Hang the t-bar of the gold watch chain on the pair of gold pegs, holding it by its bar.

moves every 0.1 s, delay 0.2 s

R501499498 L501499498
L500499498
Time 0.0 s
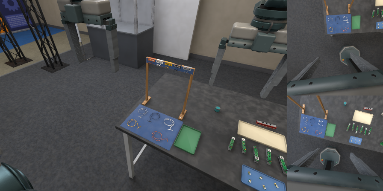C539 R568565337500600500590500456128e624516275 L463554353500600500590500456128e384494320

L499499499500499500500
L497499500500498500500
L494500502501497499500
L491501503501495499500e494502496
L488501504501494499500e492503494
L485501505501492499500e490503493
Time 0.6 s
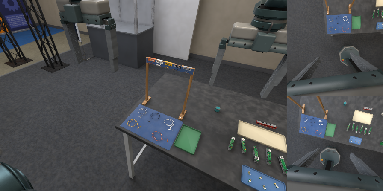C539 R568565337500600500590500456128e624516275 L462554353500600500590500457128e383495320

L482503506501491498500e488506492
L480504507501489498500e485508491
L477506507501488497500e483510490
L475507508501487497500e482511489
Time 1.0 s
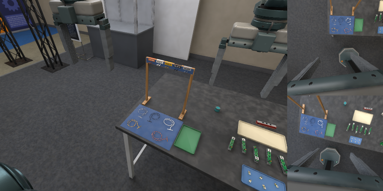C539 R568565337500600500590500456128e624516275 L457555356502600501594498465128e380497317

L472509508500486497500e480513488
L471511508500486497500e480516488
L470513508500485496500e479518487
L470516508500484496500e478521487
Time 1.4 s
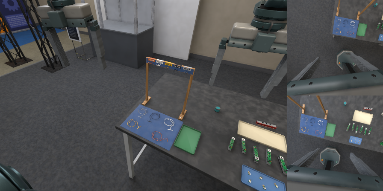C539 R568565337500600500590500456128e624516275 L450557358505600502597495477128e373501313

L470519508499483495500e478523488
L471523507498483495500e479526489
L472526507498483494500e480528490
L474530506497484494500e481530491
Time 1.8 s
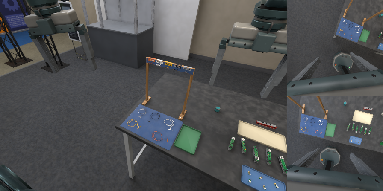C539 R568565337500600500590500456128e624516275 L439563362511599503599489497128e365508308

L477532505497484494500e482533493
L481536504496484494500e484535496
L485538504495485494500
L490541503495486494500
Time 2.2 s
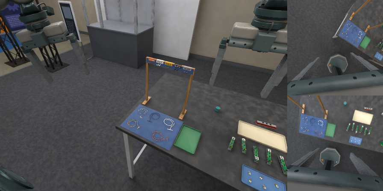C539 R568565337500600500590500456128e624516275 L430572365518598502597482516128e357519304

L495543503494487495500e491540504
L501544503494487495500e494543508
L506545503493488495500e496544510
L512546502493490495500e500546515
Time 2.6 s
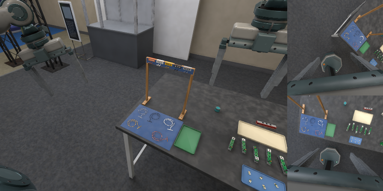C539 R569565337500600500590500456128e625516275 L426586367525597500591476534128e353532304

L518546502493492496500e503545518
L524545501494493497500e507543522
L528543501494494497500e511541524
Re499501501 L532541501494495498500e514539525
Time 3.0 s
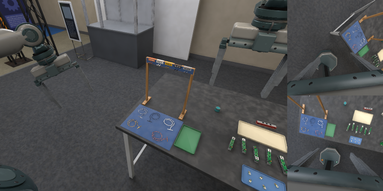C539 R569565337500600500590500456128e625516275 L429602368531595495585474547128e352546307

L535538500494496499500e516536528
R500499498 L539536500495497500500e521531532
L543535500495498501500e524527534
L542530500496499502500e525520533
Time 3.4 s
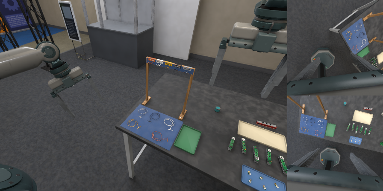C539 R569565337500600500590500456128e625516275 L438615369534593490581476554128e355558314

L541527499497500502500e526516532
L540524498498501503500e529512533
L538521498499501504500e528507531
L536518499500501505500e531504532
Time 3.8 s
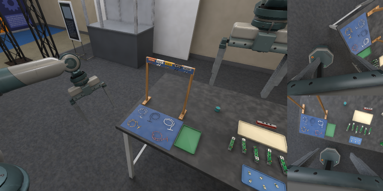C539 R568565337500600500590500456128e624516275 L452627369533593485580481557128e363565325

L533516500501501506500e530500530
L531514500502502506500e529497528
L528512501502502506500e531493528
L524510501503502507500e528489525
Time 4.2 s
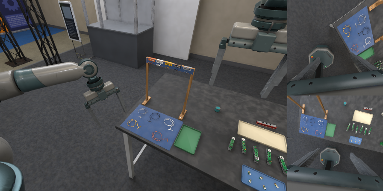C539 R568565337500600500590500456128e624516275 L464634369528595484582486556128e373567335

L521508502503501507500e529487524
L518506503504501507500e527488521
L515505504504501507500e525486519
Re499502502 L512504505505501507500e525485518
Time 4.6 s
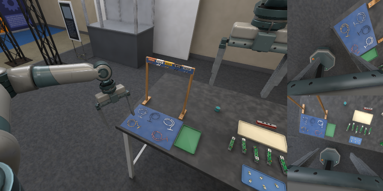C539 R568565337500600500590500456128e624516275 L472638370520597486584491554128e382564343

L509503505505501507500e523483516
L507501506505501507500e522483515
Re499501502 L505500506505500506500e520484512
Re499501502 L504499506505500506500e518484510
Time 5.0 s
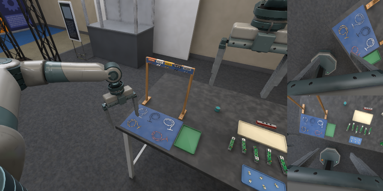C539 R568565337500600500590500456128e624516275 L476640372512599490585495552128e390559349

L502498505504500505500e517486509
L501498505504500505500e516486508
L501498504503500504500e512488506
L501498504503500503500e511490505
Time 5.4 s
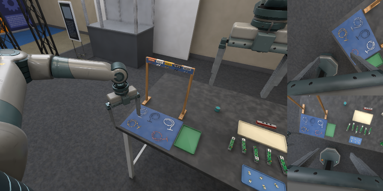C539 R568565337500600500590500456128e624516275 L478641374505600496585498552128e395553352

L501498503502500502500
L500498502502500502500
hold
hold
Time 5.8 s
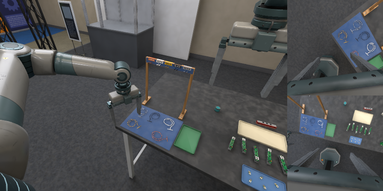C539 R568565337500600500590500456128e624515275 L478640376501600499585500552128e398549353

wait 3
L501498498
L501497497
hold
hold
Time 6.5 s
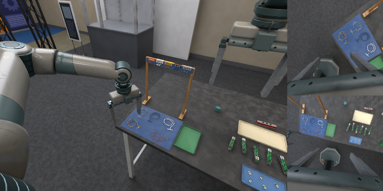C539 R568565337500600500590500456128e624515275 L478640376500600500585500552128e399549354

hold
L501500499500500500491
L503503503
L507509509500499500473
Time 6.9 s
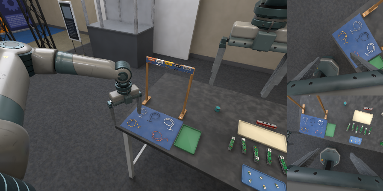C539 R568565337500600500590500456128e624515275 L478639376500600500585500552128e399549354

L514518518500498500500
L520527527501496500471e533511515
L525537533501495500500
L526545535501495500482
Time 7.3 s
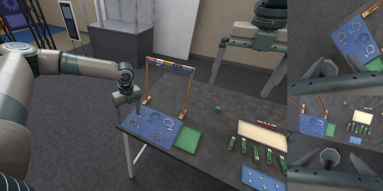C539 R568565337500600500590500456128e624515275 L481643380500600499585500553082e402550355

L524552532501495500500
L520555527501495500500
L514553519501495500500e532531507
L509546512e525527504
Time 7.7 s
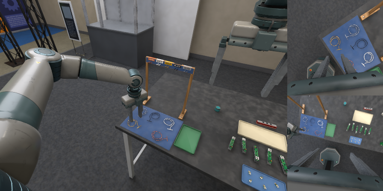C539 R568565337500600500590500456128e624515275 L488656390500600499582501557049e414557360

L505535506e518521502
L502525502e512516501
L501514500
hold
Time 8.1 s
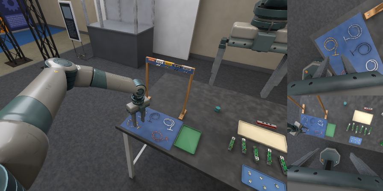C539 R568565337500600500590500456128e624516275 L492674396500600499579501561049e423567362

hold
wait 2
L500500499
L500502499
L500504499
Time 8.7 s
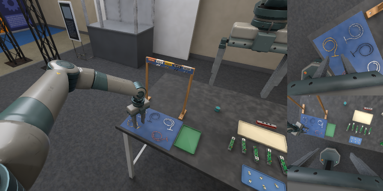C539 R568565337500600500590500456128e624516275 L492677396500600500579500561049e425569362

L500505499501499500500
L500505499
L500505499
L501505499
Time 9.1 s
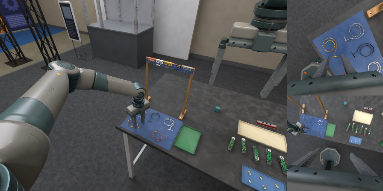C539 R568565337500600500590500456128e624516275 L492678396500600500579500561049e425569362

L501505499
L501505499
L500505499
L500505499
